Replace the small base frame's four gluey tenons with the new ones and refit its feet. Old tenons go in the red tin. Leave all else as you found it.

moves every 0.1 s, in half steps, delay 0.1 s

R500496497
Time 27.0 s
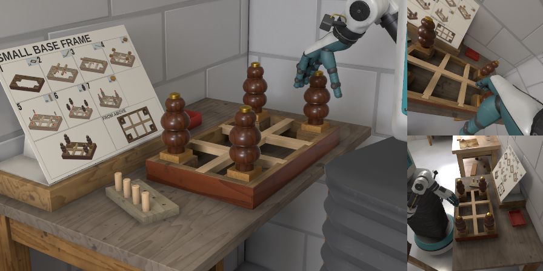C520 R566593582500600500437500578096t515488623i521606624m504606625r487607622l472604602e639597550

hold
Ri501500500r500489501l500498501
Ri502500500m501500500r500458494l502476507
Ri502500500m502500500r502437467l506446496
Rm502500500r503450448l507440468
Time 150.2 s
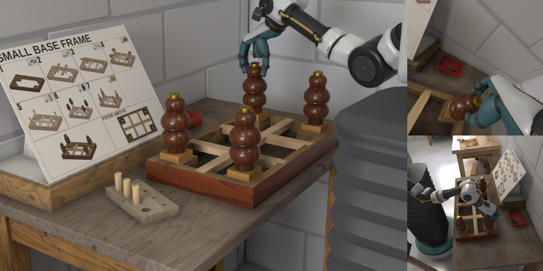C520 R535597646500600500433500574044t515517625i524576625m506576625r490540566l479539560e594573566

Ri500495500m500495500
Ri500499500m500495500
R502496496t500506499i500499499m500499499
Rt500512498i499497499m500498499r500501498l500500498
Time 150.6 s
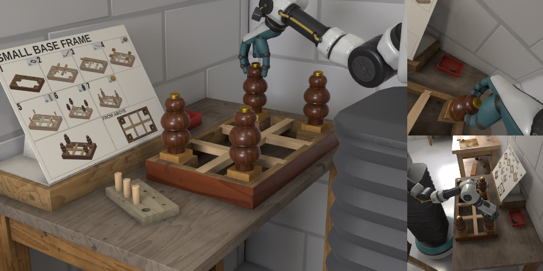C520 R535597647500600500433500574043t515513625i524572626m506571626r490540566l479539560e594573566

Rt501517497i499493498m500496498r500500497l500500497
Ri499492499m500494498r500500497
R500490497t501514498i499491499m500492498r500500497l501500497
R500484497r500500497
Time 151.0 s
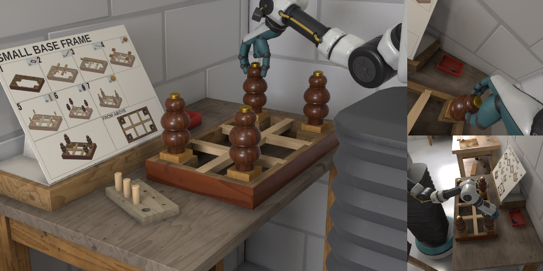C520 R535597646500600500433500574040t515517624i524572625m506572625r490540562l479539557e595573566

R500476497r500500497l501501498
R500470497r500500497l500500498
R500460497
R500458497t501515498r500501498l500500498
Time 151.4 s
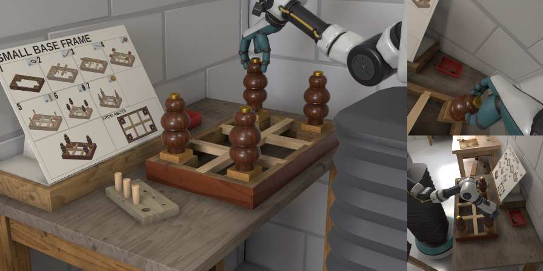C520 R535593646500600500433500574040t515516624i524571626m506571625r491540559l479540554e594572566

R500462497
R502470496
R502480496r499501499l500501499
R500490497
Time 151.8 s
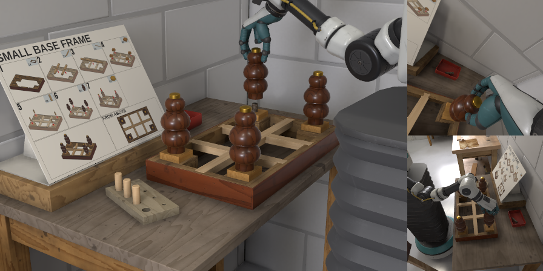C520 R535587646500600500433500574040t515516624i524571626m506571625r491541558l479540552e593570568

hold
Rr500501499l500501499
R499494493
R492492480
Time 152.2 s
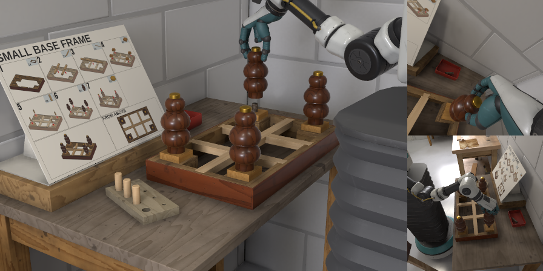C520 R535587647500600500433500574040t515516624i524571626m506571625r490542556l478541551e593570568

R485492463
R473500444
R466512431
R461524422
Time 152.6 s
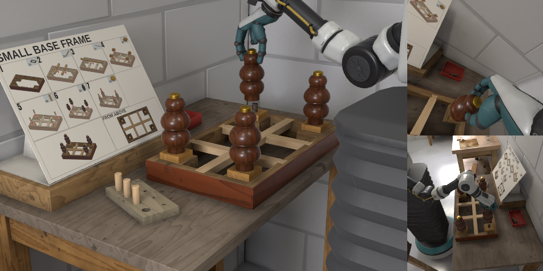C520 R531587638500600501433500574040t515516624i524571626m506571625r490542556l478541551e591573564

R459532418
R461536416
R461540416
R461542419
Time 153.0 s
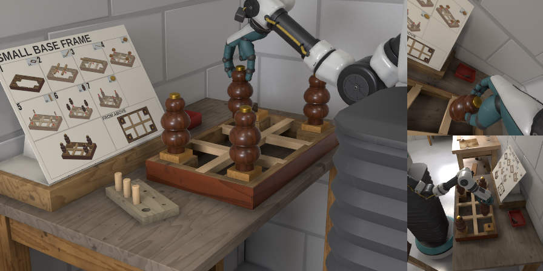C520 R523595621500600501433500575040t515516624i524571626m506571625r490542556l478541551e586581551

R463546425
R470548438
R476550454
R488542475
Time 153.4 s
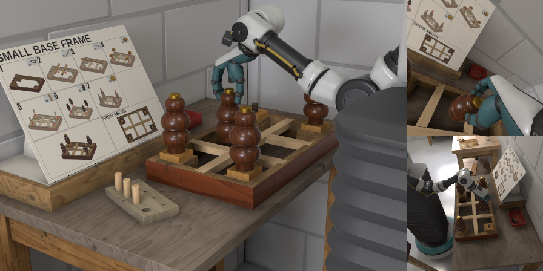C520 R515606607500600500433500574040t515516624i524571626m506571625r490542556l478541551e582586535

R498536491
R501522499
R501510499
hold
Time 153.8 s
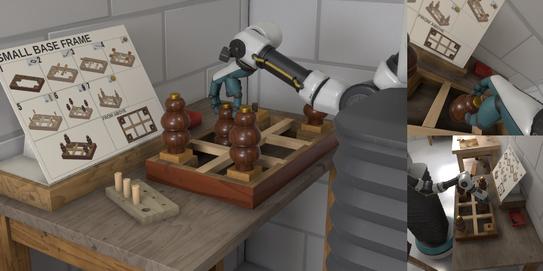C520 R514613605500600500433500574040t515516624i524571626m506571625r490542556l478541551e582588532

hold
R500498497t501511499i499494499m500495499r500501500
R500498497t500504500i500498500m500498500r500501500
Rt500499500i500501500m500501500r500499500
Rt500497500i500503500m500503500r500499500
Rt500495500i500505500m500505500
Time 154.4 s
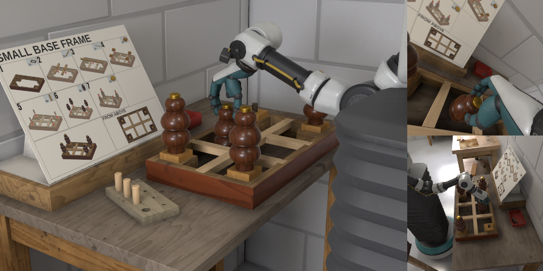C520 R514614605500600500433500574043t515515625i524572626m506572626r490542556l478541551e583588532

Rt500492500i500511500m500511500r500499504l500500503
Rt500496500m500509500l500499503
Rt501500500r500499507l501498506
R500494497t500502500i500501500l500499503
